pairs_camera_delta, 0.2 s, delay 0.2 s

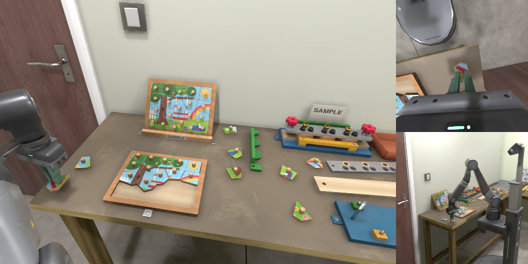R -400 128 616, -2 80 60, -96 -19 22, 10. Base. Camera 1331, 2 -80 -60

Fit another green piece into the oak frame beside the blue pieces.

position x=+27 y=-12 z=-11 rotation rx=-0.4 ry=+13.0 rz=+9.6 grip=-10 | base forward=+0 left=+0 turn_left=+0.0
